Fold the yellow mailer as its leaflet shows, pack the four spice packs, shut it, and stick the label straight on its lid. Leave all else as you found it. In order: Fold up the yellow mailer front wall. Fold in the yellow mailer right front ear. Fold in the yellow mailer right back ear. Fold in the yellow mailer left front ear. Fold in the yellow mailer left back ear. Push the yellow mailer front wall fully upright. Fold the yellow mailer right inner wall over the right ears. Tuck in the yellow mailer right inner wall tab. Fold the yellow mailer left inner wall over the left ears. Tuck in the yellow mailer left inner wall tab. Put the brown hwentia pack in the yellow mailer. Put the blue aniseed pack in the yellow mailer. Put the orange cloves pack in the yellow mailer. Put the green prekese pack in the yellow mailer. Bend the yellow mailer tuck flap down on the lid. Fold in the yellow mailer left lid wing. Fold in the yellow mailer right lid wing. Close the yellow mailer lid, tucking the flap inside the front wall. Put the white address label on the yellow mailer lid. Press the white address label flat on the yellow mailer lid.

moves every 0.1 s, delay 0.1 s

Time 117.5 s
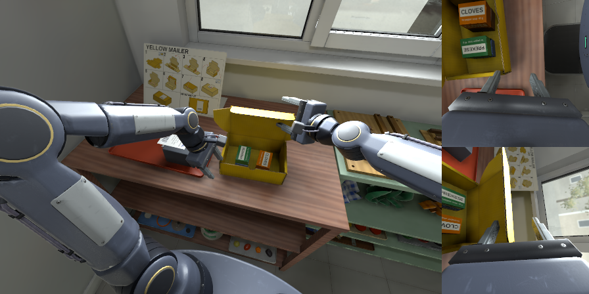C548 R553588368461532586509408538072e606544250 L501629343537593503460519410064e443533287 E518548

R513487469497500500500
R508486479487501502500
R501484491477501504500e463478490
R496483501472501504500e478490512
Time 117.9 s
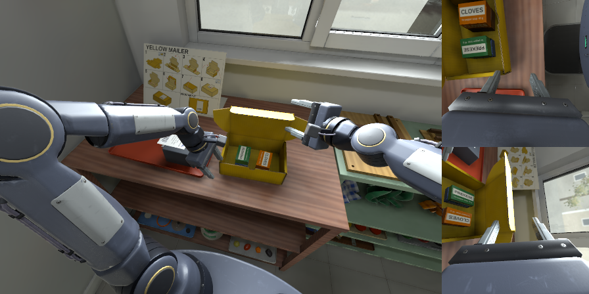C548 R557584359461538584510412545072e602540237 L501629344537593503460519410064e443533287 E518548

R496486507469502504500
R496491513467503504500
R495495516467503503500
R495500520469502502500
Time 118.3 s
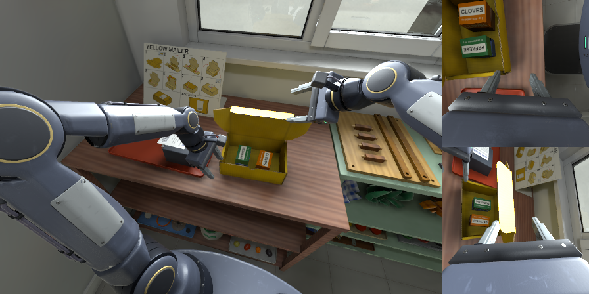C548 R556577361459568561517440578072e597539249 L501629343537593503460519410064e443533287 E518548

R495503522473502502500
R496504517480501501500
R497501508490501501500
R500499501497501500500
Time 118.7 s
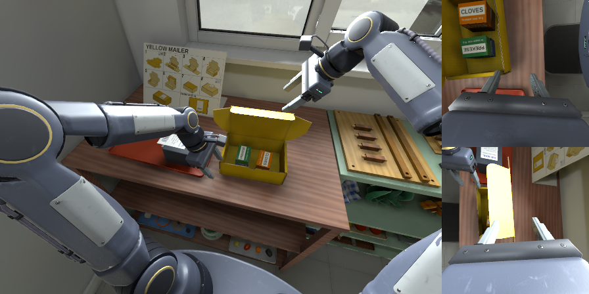C548 R554579370458586529520478595072e590548279 L501629343537593503460519410064e443533286 E518548

hold
R500499499500500500500
hold
hold
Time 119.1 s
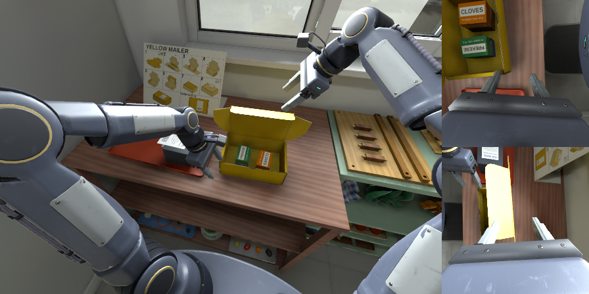C548 R554578371458586528521479595072e590549279 L501629343537593503460519410064e443533286 E518548

R499505494501500500500
R497513488502499500500
R497519487
R498522491499500500500
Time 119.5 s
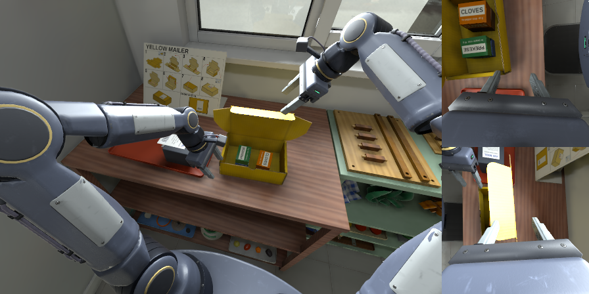C548 R553581369458586529521478595072e592547276 L501629343537593503460519410064e443533286 E518548

R500525497495500501500
R501528502491500502500
R502528508490500502500
R503525514491500502500
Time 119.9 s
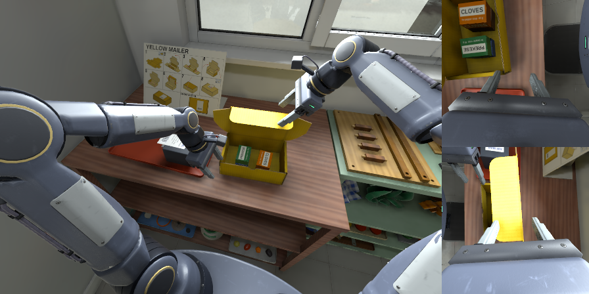C548 R553592367456587523521485597072e594549277 L501629343537593503460519410064e443533286 E518548

R503516512494500501500
R502507505
hold
hold
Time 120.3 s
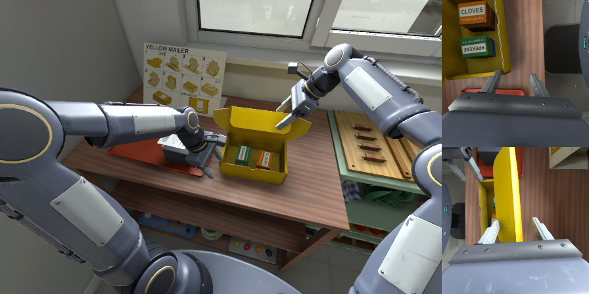C548 R554599371454588514521495598072e593555285 L501629343537593503460519410064e443533286 E518548

R501501501500500498460
R501502502500500497460
R501502502500500497460
R501502501
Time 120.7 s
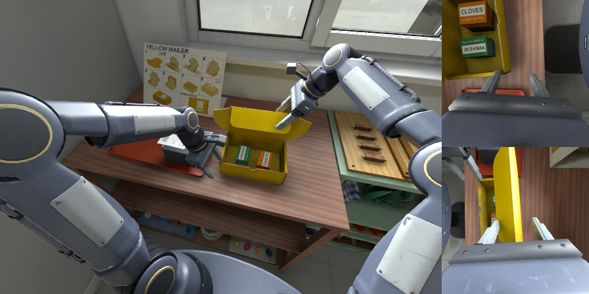C548 R554599371456589514521495598072e592555286 L501629343537593503460519410064e443533286 E518548

R501502502500500498460
R501502502500500497463
hold
hold
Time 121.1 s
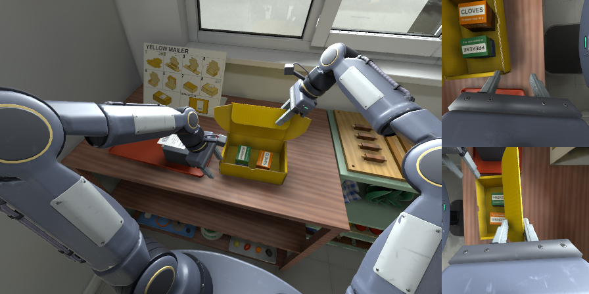C548 R554600372459590513521495598030e591556288 L501629343537593503460519410064e443533286 E518548

hold
hold
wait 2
R500499494501501500540 L498483502499498501492
R501500489501501500540 L496464507498496501500
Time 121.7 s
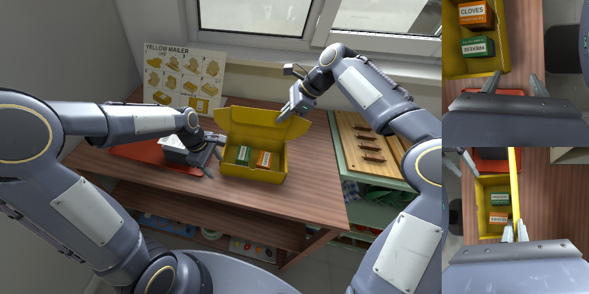C548 R554600372459590513521495598008e590556288 L501629343537593503460519410064e443533286 E518548

R501500486500500500540 L493453513498494500500
R501500487500499500540 L492455517498492500500
R502500488500500500540 L491457521499491500500
R504500488500500500540 L492459524499492500500
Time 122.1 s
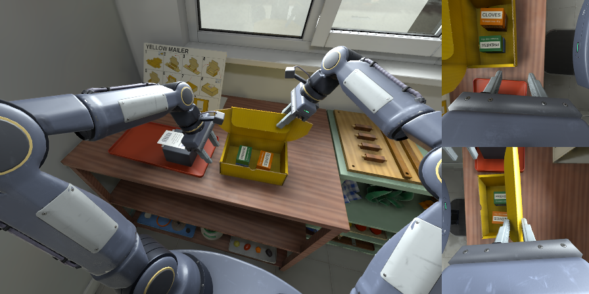C548 R554600368459590514521494598032e593552283 L499612349536593503468516407056e440533282 E518548

R513500490 L493464530498494500500
R524500494 L496472535498495499500
R530500496 L498481541
R530500497500500499500 L500489544499499499500
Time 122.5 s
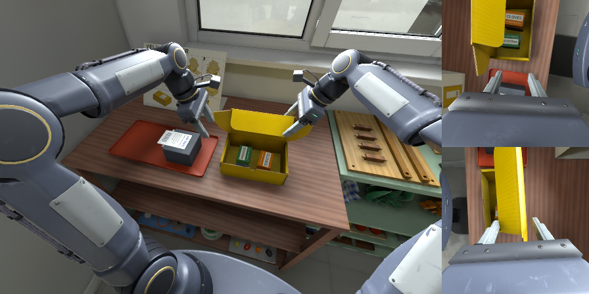C548 R561601364459590514521494598072e597551278 L496596364536593505478514403056e446533290 E518548

R530500501501500497500 L501493547
R529501505503500496500 L503498545
R526502509503501495500 L508513530
R524503510503501495500 L512526515e514507518
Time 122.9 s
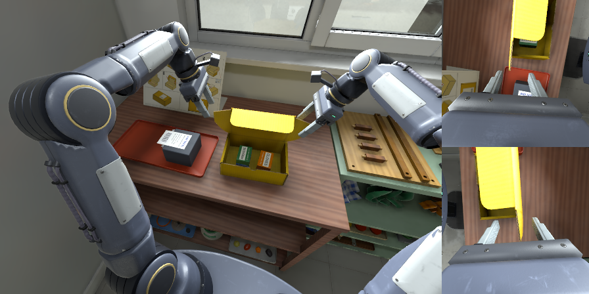C548 R574601365463591516521491597072e599553277 L497594383537593504478512403056e454539306 E518548

R515502507502500496500 L510522505500499500500
R508500503502500498500 L505511501
hold
L500500499
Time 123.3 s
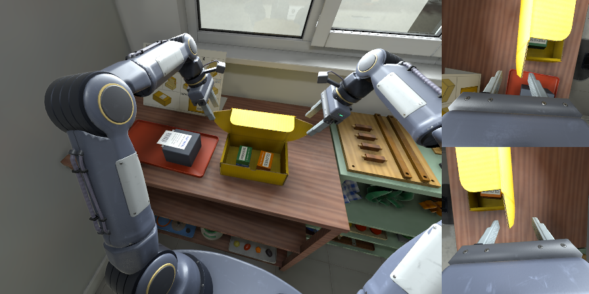C548 R580602368467592519521487597072e599553278 L500602385537593503479512403056e456540308 E518548

hold
hold
R499503494505500499460 L501503494505501499460
R499506490509500498460 L503505490509501498460
R499503491507500499460 L502502490507500498460
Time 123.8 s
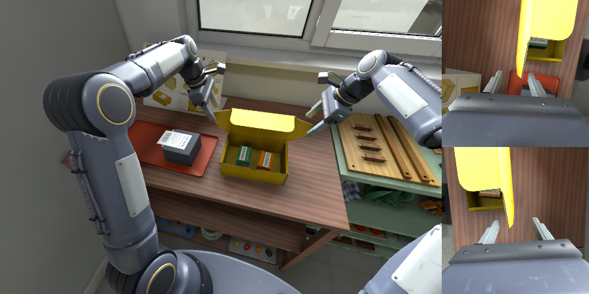C548 R580604366468592523521483596072e601550272 L500604384538592508478517404056e454538304 E518548

L500500496503500499460
R500501500500500500460 L500501500500500500463
R500500499500500500460 L500500500
R500499498500500500466
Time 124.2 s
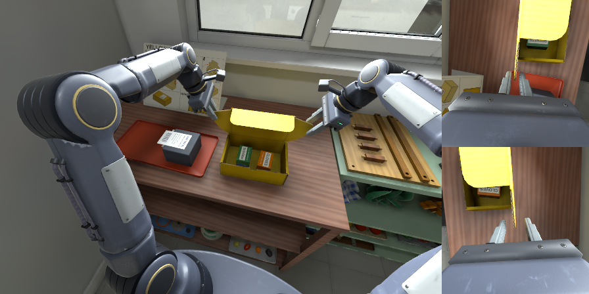C548 R579604366469591527521479595034e601550271 L501604383539591512478521405011e453537303 E518548

hold
hold
hold
hold
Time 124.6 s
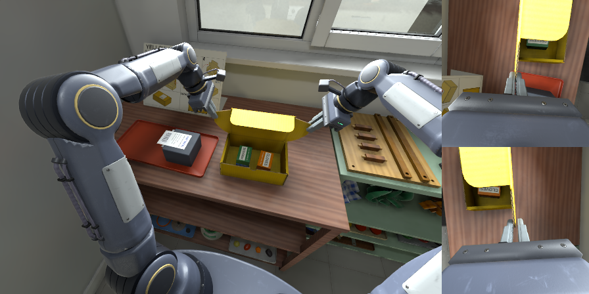C548 R579604365469591527521479595003e601550271 L501604383539592511478521405001e453537303 E518548

hold
R499500496500510502500 L499500495499491498500
R497501492499520504500 L499500491498480496500
R495501489498527505500 L500500488496473496500
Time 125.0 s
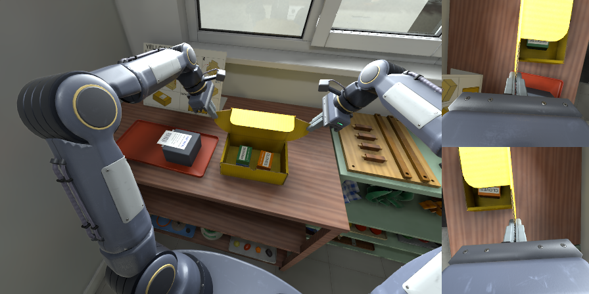C548 R579604364469590530530480593002e601547267 L501604382539591514488520403001e452536299 E518548

R493500489496531506500 L502500488495470495500
R491500490495531505500 L504500488494469496500
R490499491495532505500 L506499488494468497500
R489499493495532505500 L508499489494468497500
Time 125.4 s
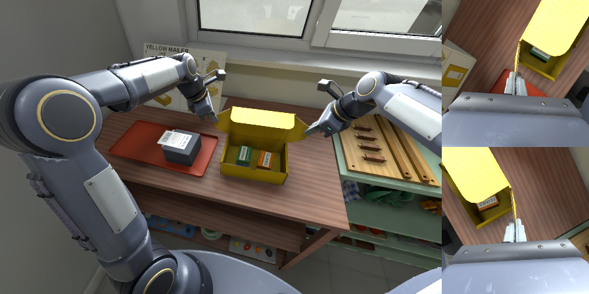C548 R577605361475590537565487575002e597542261 L501605378537590523527513405001e450534294 E518548

R487498494495532504500 L509498489495468498500
R486498495496533503500 L511498490495467498500
R485498496497533503500 L512498490496467498500
R484499497498532503500 L513499491498468499500
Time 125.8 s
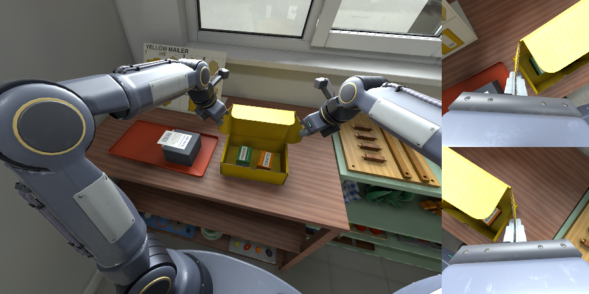C548 R571604359489591541593496536002e590538258 L505604374527591531569504428001e452532289 E518548

R484499498499532502500 L514499491499468498500
R485500497502528502500 L513500492502471498500
R487503496505523501500 L510502492505477498500
R492506492510514499500 L504506489510486497500
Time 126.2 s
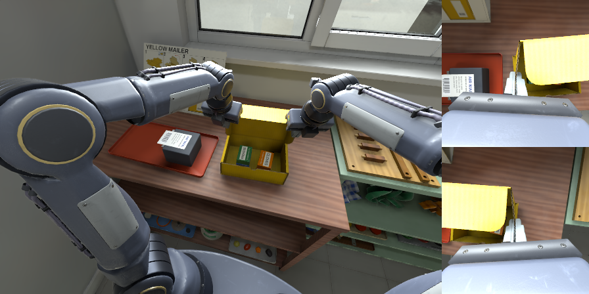C548 R565604358505591542600499490002e582535259 L511604370513591540594501466001e457531286 E518548

R495509488515505497500 L498509487515495496500
R497512484519501496500 L496512485519499496500
R498513485519501496500 L496513486519500496500e491498483
R499511489515501497500 L497512489515499497500e499498487
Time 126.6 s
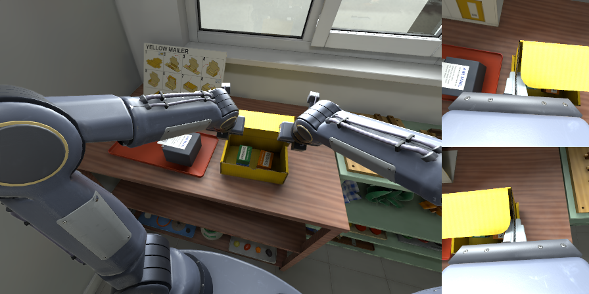C548 R562609353514577562598500478002e578531249 L511609365514577562598500478001e452529278 E518548

R499509493511500498500 L498509492511499498500
R500507495509501498500 L498507495510499498500
R499506494508501498500 L499507495509499498500
R499506494508501498500 L498506495508499498500
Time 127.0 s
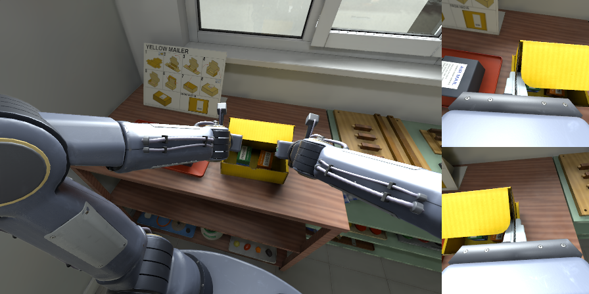C548 R562613350516565574598500479002e576531247 L511613362517565574597501478001e454529276 E518548

R499506495507500499500 L498506495507500499500
R500506496506501499500 L499506496507499499500
R499505497506501499500 L499505496507499498500
R499502498504500499500 L500503498
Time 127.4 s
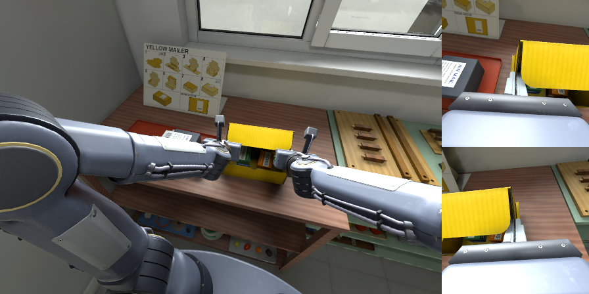C548 R561616349517557580598500479002e575531248 L510616360518557580597501478001e457529275 E518548

L500501499
R499499499
hold
R500499499500500500516
R500499501
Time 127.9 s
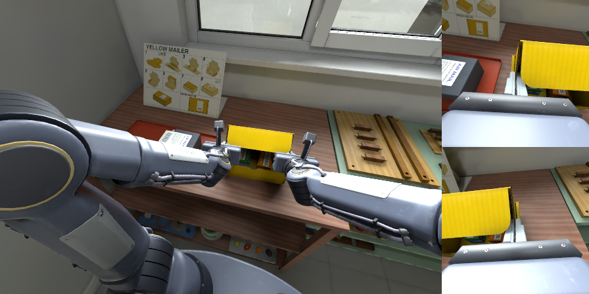C548 R561617349518554582598500479002e575531249 L510617360518554582598500478001e459529276 E518548

R501499502500499500500 L500499499500500500500
R501499500
R501497497
R501493489
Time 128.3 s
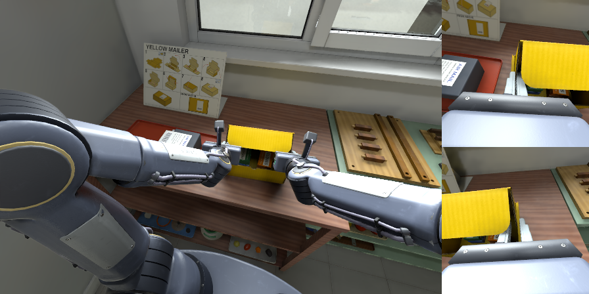C548 R561616349517554582598500480018e575531249 L510617360518554582598501478001e459528276 E518548

R502489482499500500500
R505488484497497500500
R509491492494494501500
R510492496493493501500
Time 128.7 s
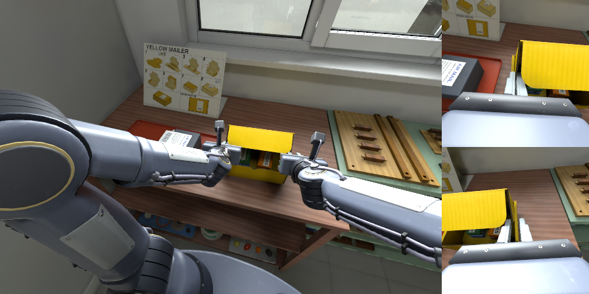C548 R564612344513558580599500484018e580531239 L510617360518554582598501478001e459529276 E518548

R510492496493493501500
R509492496493493500500
R509492497493493500500
R506491498493492500500
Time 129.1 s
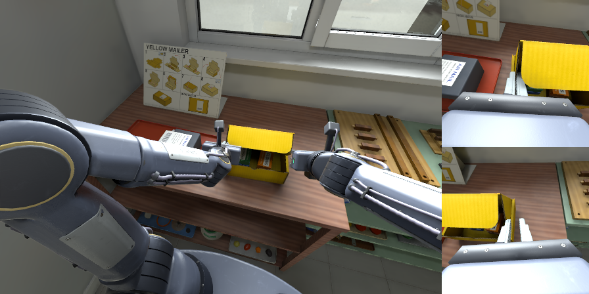C548 R568609342506565576600500493018e583531234 L510617360518554582598501478001e459529276 E518548

R502491499493492500500
R501491500494491499500
R500492500494491499500
R500492500494491500500
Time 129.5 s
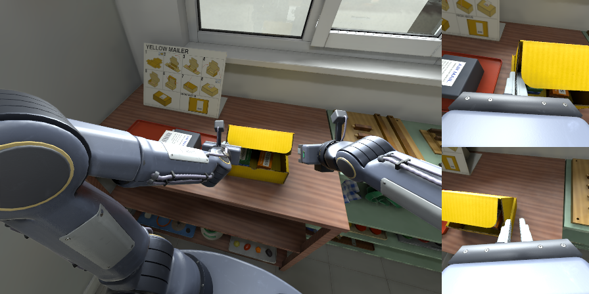C548 R569605342496573568600499506018e585532231 L510617360518554582598501478001e459529276 E518548

R500492499494492500500
R500495499497495500500
hold
hold
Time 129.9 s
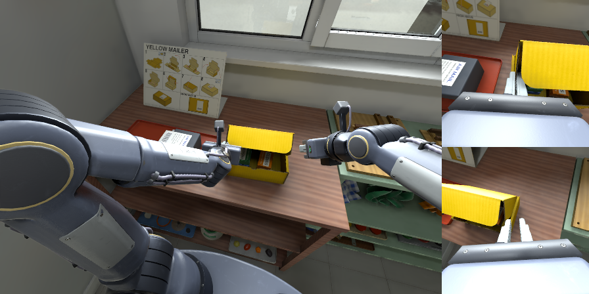C548 R569603343491576564599500514018e585532232 L510617360518554582598501478001e459529276 E518548

hold
R501493500493490497540
R501486502487479495540
R498484503486474494540
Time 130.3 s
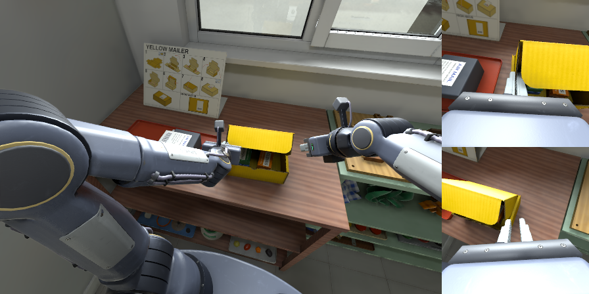C548 R570601343487581558597499524018e585532233 L510617360518554582598501478001e459529276 E518548

R495486503486474493540
R492487503487475492530
R488489504488475491500
R482493506489475490500
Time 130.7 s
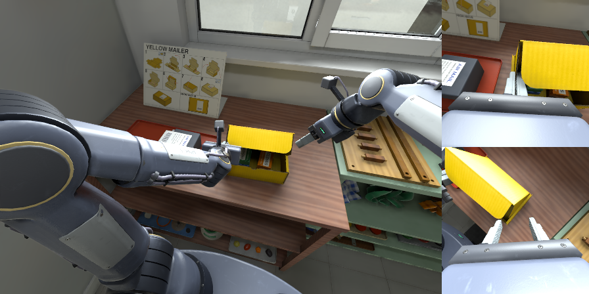C548 R567595345479593530578498563060e584533249 L510617360518554582598501478001e458529276 E518548

R477495507490474489500
R474496508491474488500
R474496508491474488500
R473498509491474489500
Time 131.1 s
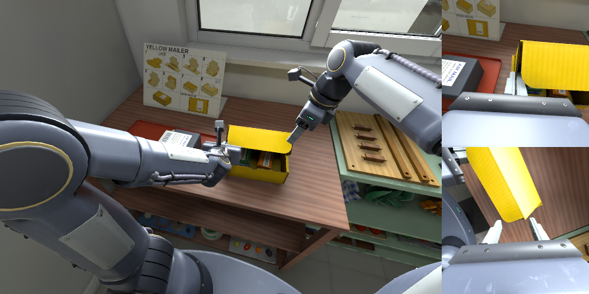C548 R558593348486598511552498585060e580536262 L510617360518554582598501478001e458529276 E518548

R474503510491476490500
R475520512492482492500
R479534512494489496500
R487526508496494498500
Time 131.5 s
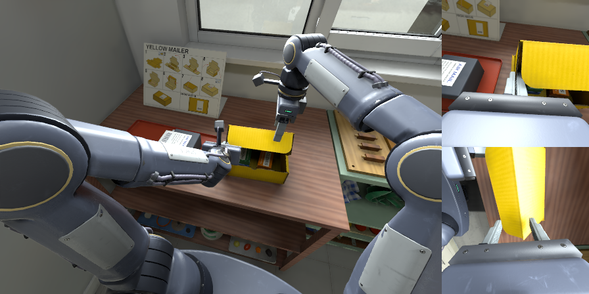C548 R547599353498600495523505597060e571542279 L510617360518554582598501478001e459529276 E518548

R496508502
hold
hold
L500500500500499500516
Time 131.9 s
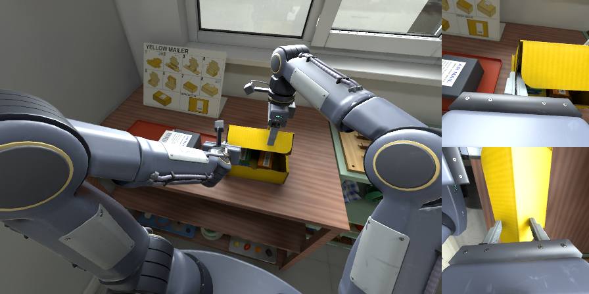C548 R545603355499600493520507598060e568545284 L510617360518554582598501478001e459529276 E518548

L501500501500498500500e509499498
L501499500e507499497
L499498498
L495492491
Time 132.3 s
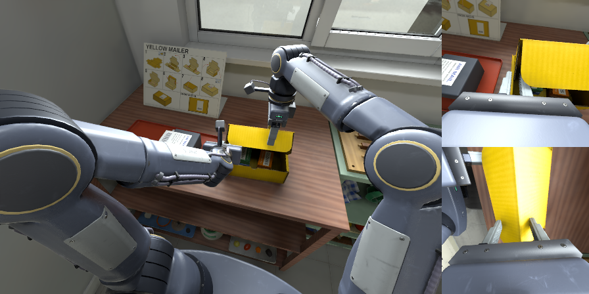C548 R545603355499600493520507598060e568545283 L511617360517554582598501480017e461528275 E518548

L490488484
L483488488495500501500
L477491497489499502500
L474492502486499503500
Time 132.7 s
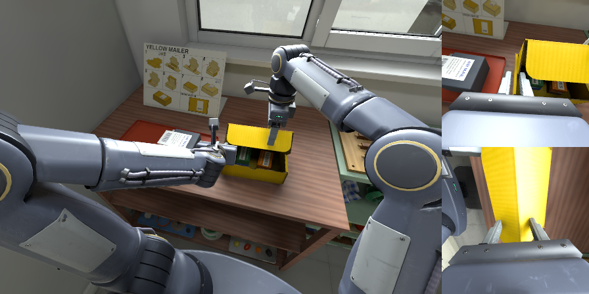C548 R545603355499600493520507598060e568545284 L505612356516559579598501480017e447530274 E518548

L474492501485500503500
L475492500485500503500
L474492500485500503500
L475492500486501503500e478512503
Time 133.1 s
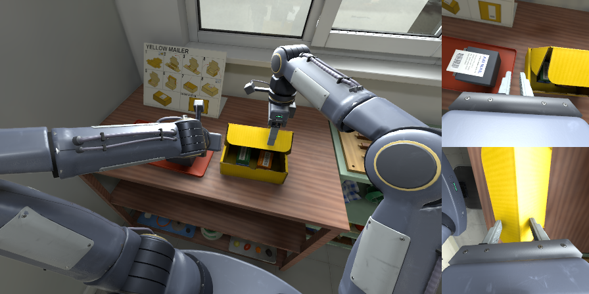C548 R545603355499600493520507598060e569545283 L494609357513575565598500481017e428536276 E518548

L477492500487501503500e484509504
L486495499492500502500
hold
hold
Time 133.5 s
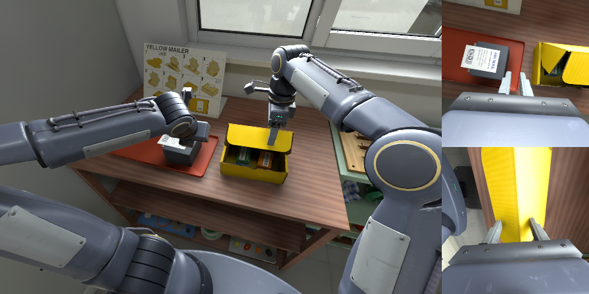C548 R545603355499600493520507598060e569545283 L486607357511585552598500480017e421540277 E518548

hold
R499504499504500499488
R498508499508500499500
R498510498509500499500
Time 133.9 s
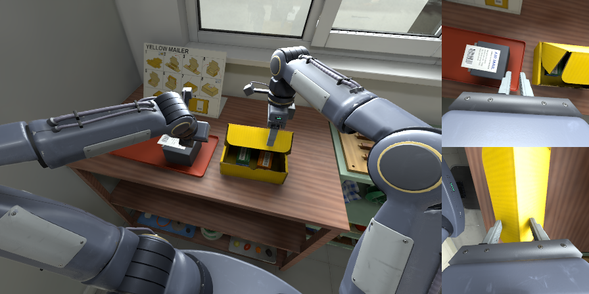C548 R545605355500600497520503598060e569544282 L486607357510585552598500480017e421540277 E518548

R500511497510500498500
R500513494513500497500
R499516491516500497497
R499518490518500496500
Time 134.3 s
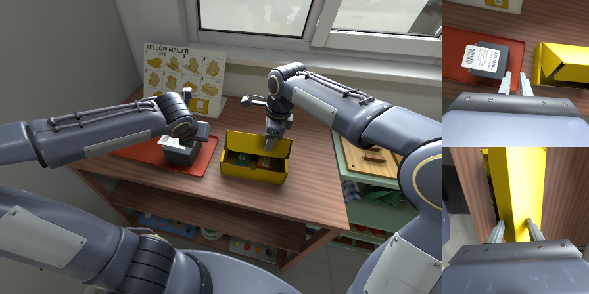C548 R544611353504598518520481596046e571538271 L486607357510585552598500480017e421540277 E518548

R499517490517500497500
R499511493510500498500
hold
R500500499500500500500
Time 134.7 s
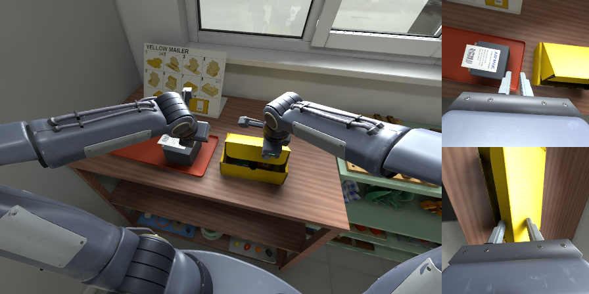C548 R543615351507594534519465592046e572535264 L486607357510585552598500480017e421540278 E518548

R500500499500500500503
hold
R500501498500500500500
R500508495506500499500
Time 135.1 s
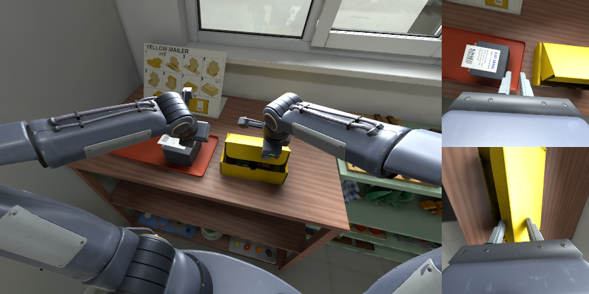C548 R543615351507594534519465592046e572534264 L486607357510585552598500480017e421540278 E518548

R500515492511501498500
R499516489505501499500
R499512488495500501497
R499509490487500503508
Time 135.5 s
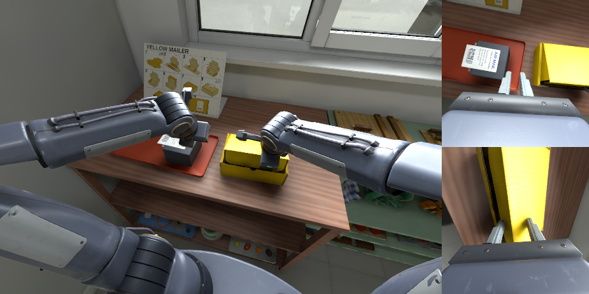C548 R543621347508591540519459589049e571533261 L486607357510585552598500480017e421540278 E518548

R499509492483500503500
R499510494481500504500
R499510495481500504500
R499511496482500504500
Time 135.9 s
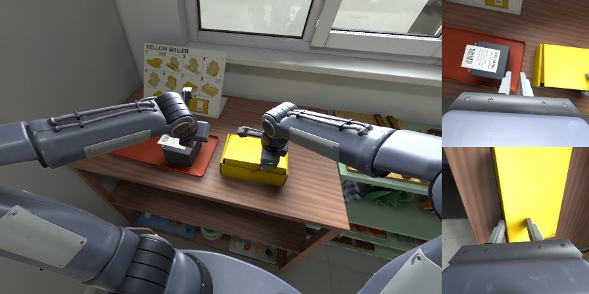C548 R542625345503599515521484596047e572537270 L486607357510585552598500480017e421540277 E518548

R499510497484500504500
R500507498490500502500
R500500498
R500480498
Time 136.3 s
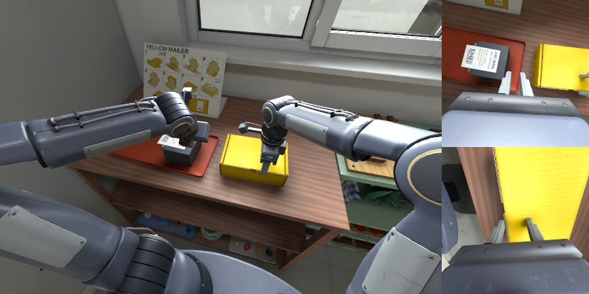C548 R542628344500600500522500598047e572541276 L486607357510585552598500480017e421540277 E518548

R500463499
R500469499
hold
hold
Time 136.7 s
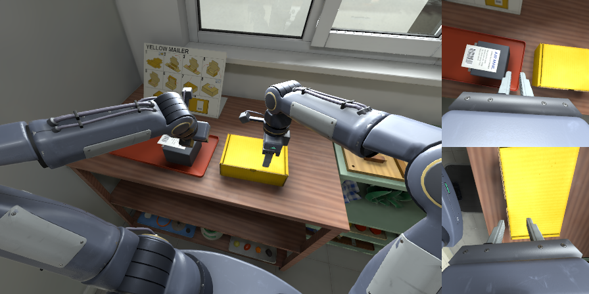C548 R542617344500600501521499598047e572539274 L486607357510585552598500480017e421540277 E518548

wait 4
R501500499
hold
hold
hold
R507494509501505502483 L484497507494503489511
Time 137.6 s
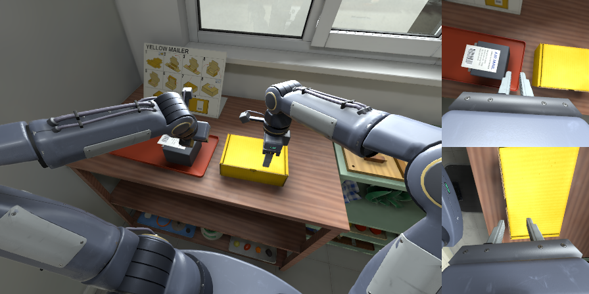C548 R542618344500600500521500598047e572539274 L486607357510585552598500480017e421540277 E518548

R513489519501510503500 L468495515488506478500e444543508
R514488524501512503500 L459495519485507473500e439558515
R515488524502513503500 L460496519485508473500e448563520
R517487523502513503500 L462499518486508473500e460562522
